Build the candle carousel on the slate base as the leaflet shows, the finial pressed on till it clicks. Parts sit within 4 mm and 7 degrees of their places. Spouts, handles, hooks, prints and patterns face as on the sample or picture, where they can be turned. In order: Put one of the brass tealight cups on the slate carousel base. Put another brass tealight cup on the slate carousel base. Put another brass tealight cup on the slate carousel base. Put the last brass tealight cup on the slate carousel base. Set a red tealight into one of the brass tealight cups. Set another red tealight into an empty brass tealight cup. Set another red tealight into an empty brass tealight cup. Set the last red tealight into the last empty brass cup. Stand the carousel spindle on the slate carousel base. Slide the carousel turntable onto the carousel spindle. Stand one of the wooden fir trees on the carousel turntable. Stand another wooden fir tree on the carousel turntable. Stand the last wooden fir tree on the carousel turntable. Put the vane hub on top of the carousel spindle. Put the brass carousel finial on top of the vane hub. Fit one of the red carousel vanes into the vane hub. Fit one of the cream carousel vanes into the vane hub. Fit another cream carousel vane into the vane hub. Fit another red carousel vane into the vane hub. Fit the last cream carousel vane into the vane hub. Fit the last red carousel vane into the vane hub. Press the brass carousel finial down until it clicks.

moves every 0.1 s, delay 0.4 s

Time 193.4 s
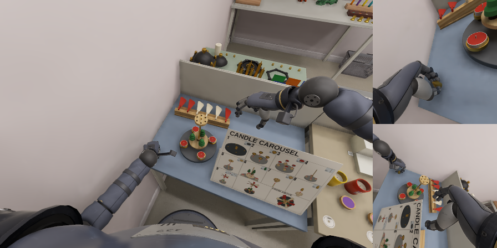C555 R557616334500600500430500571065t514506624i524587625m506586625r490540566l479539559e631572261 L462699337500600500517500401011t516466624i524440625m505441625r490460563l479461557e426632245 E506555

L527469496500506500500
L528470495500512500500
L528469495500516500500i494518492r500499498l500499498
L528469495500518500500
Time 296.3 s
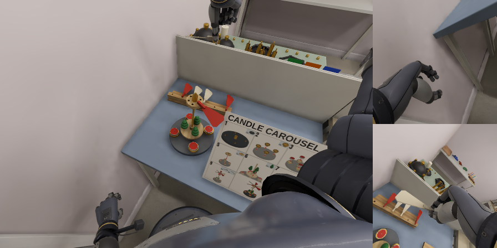C555 R524564381507600504533494594000t515534625i516552626m506545562r490543556l478542551e586512321 L430685274489597523543526413030t515476624i523431625m507431625r490460566l479461560e434617167 E479555

R478500477500481501500e504500498
R483500473500480500500e509501496
R489500470500480500500
R495499468500481501500
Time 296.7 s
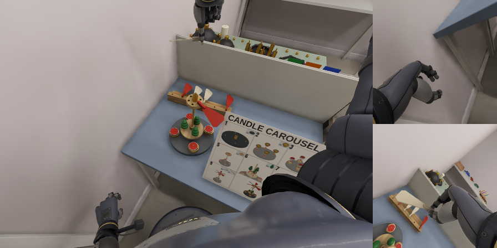C555 R511563377506600506505494600000t515534625i516552626m506545562r490543556l478542551e584511321 L430685274489597523543526413030t515476624i523431625m507431625r490460566l479461560e434617166 E479555

R499500467500481501500
R501502467500481500500
R502506468499480500500
R503512470499480500500
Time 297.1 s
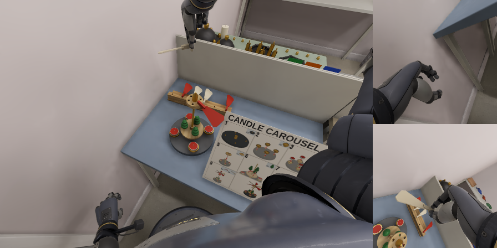C555 R504563366504600508477493597000t515534625i516552626m506545562r490543556l478542551e587512320 L430685274489597523543526413030t515476624i523431625m507431625r490460566l479461560e434616167 E479555

R503519475500481500500e519515493
R502525480500481500500
R501528484499481500500
R501531489499480500500
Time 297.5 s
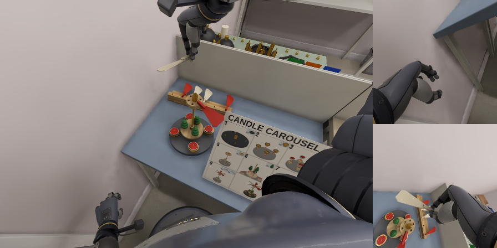C555 R504565351501600509447493584000t515534625i516552626m506545562r490543556l478542551e598518316 L430685274489597523543526413030t515476624i523431625m507431625r490460566l479461560e434616167 E479555

R501532493500481500500
R501532495500481500500
R500529497500484500500e504513501
R500525499499488501500e502510501
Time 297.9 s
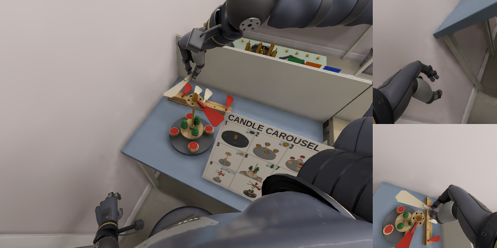C555 R504575342499600508425493566000t515534625i516552626m506545562r490543556l478542551e605526315 L430684274489597523543526413030t515476624i523431625m507431625r490460566l479461560e434616167 E479555

R500517499500492501500e502507500
R500508499
R500501500500499500500
R500500500
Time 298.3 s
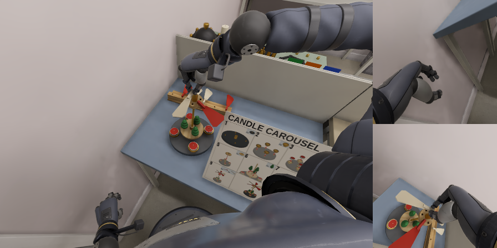C555 R504589340497600508411493545000t515534625i516552626m506545562r490543556l478542551e607532315 L430685274489597523543526413030t515476624i523431625m507431625r490460566l479461560e434616166 E479555

hold
hold
hold
hold
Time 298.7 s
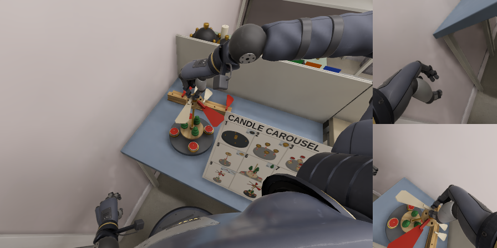C555 R504592340496600507409493540000t515534625i516552626m506545562r490543556l478542551e607533315 L430685274489597523543526413030t515476624i523431625m507431625r490460566l479461560e434616167 E479555

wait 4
R501501500499502498500
R501503499498503496500
R500504499497503496500
R500504500497502497500
R500504500
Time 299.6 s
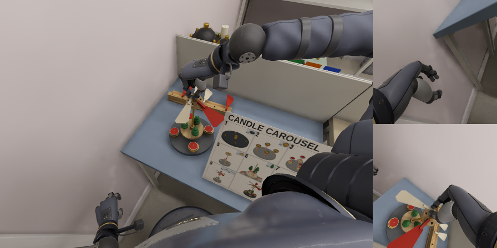C555 R505592340497600507409494541000t515534625i516552626m506545562r490543556l478542551e607533315 L430685274489597523543526413030t515476624i523431625m507431625r490460566l479461560e434616167 E479555

R500503499
R500503499
R500503500
R500504500
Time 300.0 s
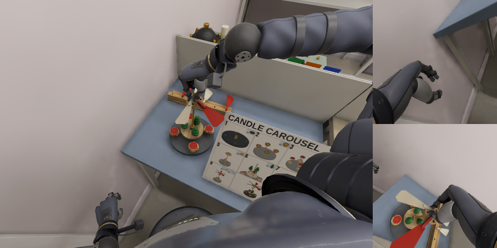C555 R505594340501600503410500544000t515534625i516552626m506545562r490543556l478542551e605532317 L430685274489597523543526413030t515476624i523431625m507431625r490460566l479461560e434616166 E479555

R500504500500501500500
R500505499
R500505499
hold
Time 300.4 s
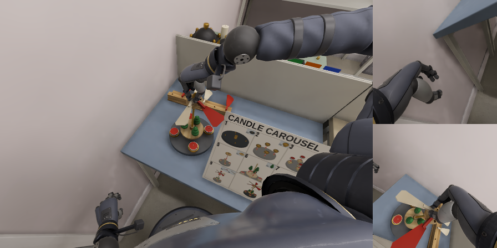C555 R505595340501600503410500544000t515534625i516552626m506545562r490543556l478542551e605532317 L430685274489597523543526413030t515476624i523431625m507431625r490460566l479461560e434616167 E479555

hold
hold
hold
hold
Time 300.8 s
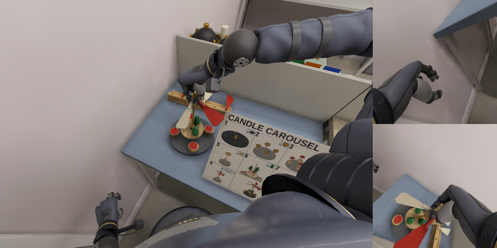C555 R505596340501600504410500544000t516534625i516552626m506545562r490543556l478542551e604533317 L430685274489597523543526413030t515476624i523431625m507431625r490460566l479461560e434616167 E479555

hold
R500502503
R500501506
R500501508
R500501508
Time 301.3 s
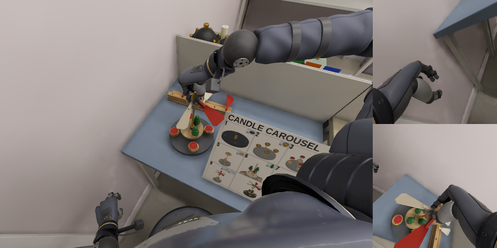C555 R505596340501600504410500544000t516534625i516552626m506545562r490543556l478542551e604533317 L430685274489597523543526413030t515476624i523431625m507431625r490460566l479461560e434616167 E479555

R500503506
R500504504
R501504502
hold
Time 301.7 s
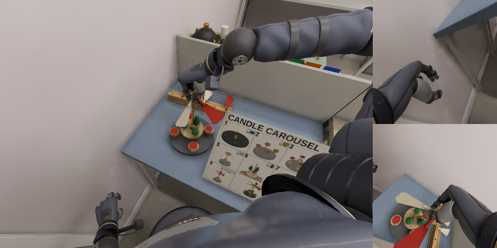C555 R505596342501600503410500544000t516534625i516552626m506545562r490543556l478542551e604533318 L430685274489597523543526413030t515476624i523431625m507431625r490460566l479461560e434616167 E479555

hold
hold
hold
hold
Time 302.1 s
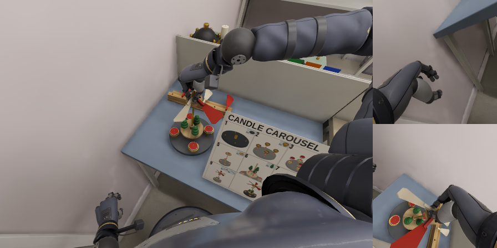C555 R504597343501600503410500544000t516534625i516552626m506545562r490543556l478542551e603533318 L430685274489597523543526413030t515476624i523431625m507431625r490460566l479461560e434616167 E479555

hold
Rt501519493i502490495m500500501r500500501l501499501
R501503501t503528488i504481490
R500504500502498500500t503529486i505476487
R500504497503497500500t502528487i505473487r500500499l500501499
R500505496504496501500
R500506496504496501500t502526488i505472486m500500499
R500507498
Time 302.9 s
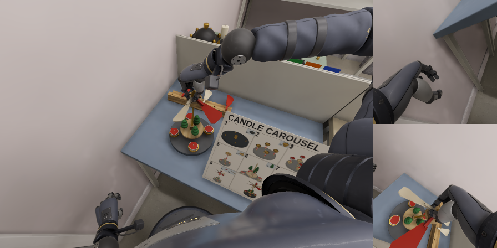C555 R504597343501600503410500544000t516537624i516554626m506545563r490543557l478541552e604533318 L430685274489597523543526413030t515476624i523431625m507431625r490460566l479461560e434616167 E479555

R501509499501499500500
R501511501
R502511501
R502509502
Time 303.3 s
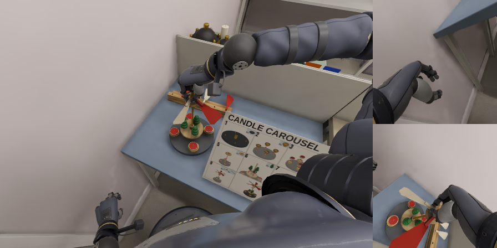C555 R504598342499600510408495539000t516539623i517555626m506545563r490543556l478542551e605534318 L430685274489597523543526413030t515476624i523431625m507431625r490460566l479461560e434617167 E479555

hold
R502509502
hold
hold
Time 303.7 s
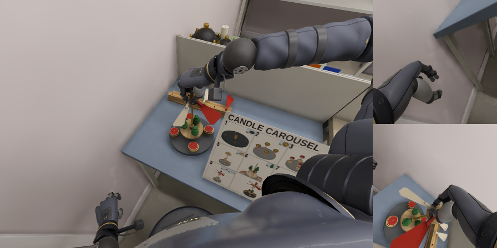C555 R504599341498599511408494538000t516539623i517555626m506545563r490543556l478542551e605535318 L430685274489597523543526413030t515476624i523431625m507431625r490460566l479461560e434617167 E479555

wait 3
R501505501t501513495i502485494
R500501500t500501500i500499500
Rt500499500i500501500
R500500501t500497500i500502500
R501495500t500496499i500503499e499495499
R501489501t500497500e501492497
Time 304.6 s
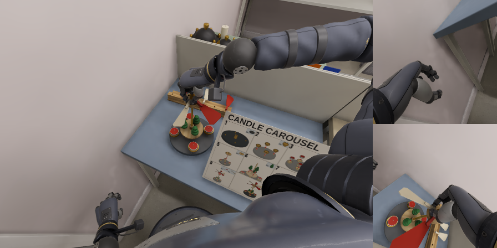C555 R504599341499599511408495539000t516539623i516556626m506545563r490543556l478542551e605535318 L430685274489597523543526413030t515476624i523431625m507431625r490460566l479461560e434616167 E479555

R501486501i500503500m500500501
R502487501t500500501m500498503r500499502l501498502
R501492501i499501500m500497505r500498506l500499503
Rt499500501m500499505r500498506l501498505
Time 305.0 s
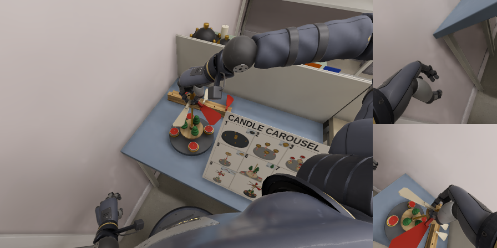C555 R504598341499599510408495539002t516535623i516559626m506545563r490543556l478542551e604534318 L430685274489597523543526413030t515476624i523431625m507431625r490460566l479461560e434617166 E479555

R500500500r500499502
Rm500500502r500500502l500500502
Rt500504500i501494500m500500506r500500504l500499504
Rt500505500
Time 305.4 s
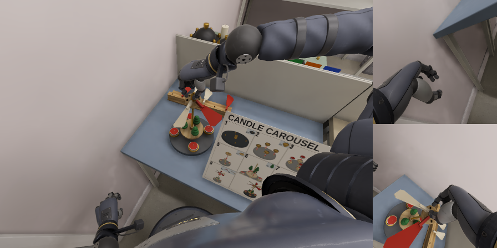C555 R504593341499599510408495539003t516534624i516561626m506543567r490541560l478541553e605532316 L430684274489597523543526413030t515476624i523431625m507431625r490460566l479461560e434616167 E479555

Rt500505500i501493500
Rt500505500i500494499
Rt500505500i500495499
Rt500502499i500496499
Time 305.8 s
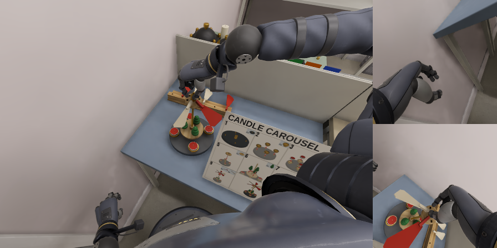C555 R504593341499599510408495539000t515536624i516558626m507543572r490540565l478539558e605532316 L430684274489597523543526413030t515476624i523431625m507431625r490460566l479461560e434616166 E479555

Rt501507497i502491497m500500499r500500499l500501499
Rt500504498i501493498m500500497r500500497l501501498
Rl501500497
R500500499m500500497r500500497l500500497
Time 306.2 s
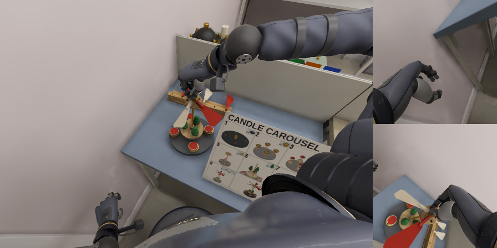C555 R504593341499599510408495539000t515540625i516553626m506543574r490540566l479539560e605532316 L430684274489597523543526413030t515476624i523431625m507431625r490460566l479461560e434616166 E479555

R501502497m500500497r500501498
R501504495t501505499r500501498l500501499
R501506496i501496499l500501499
R500507498
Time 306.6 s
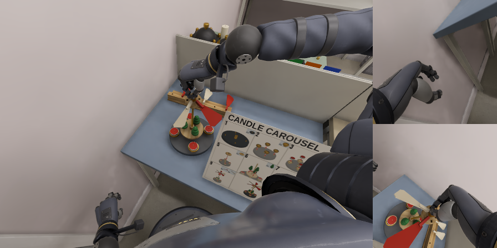C555 R504593341499599510408495539000t515540624i517551625m507543571r490540563l479539557e605532316 L430684274489597523543526413030t515476624i523431625m507431625r490460566l479461560e434616166 E479555

R500508499
R500508500t500504498
R501508501t501507498i501493498
R501510501t501508497i501493497
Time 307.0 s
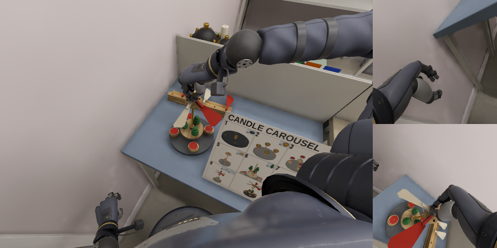C555 R505595340499599510408495539000t515540625i517551625m507543569r490541561l478540555e606533316 L430684274489597523543526413030t515476624i523431625m507431625r490460566l479461560e434616167 E479555

hold
R502508501i501493497
Ri501493498
hold
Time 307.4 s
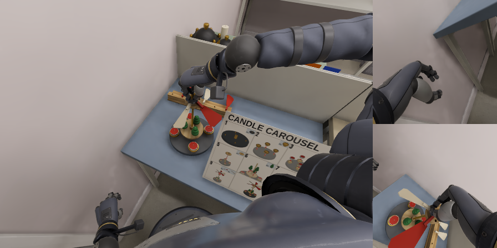C555 R504597340499599511408495538000t515539625i517550625m507543569r490541561l478540555e606534317 L430685274489597523543526413030t515476624i523431625m507431625r490460566l479461560e434616167 E479555

hold
R502508502
Rt501510498
hold
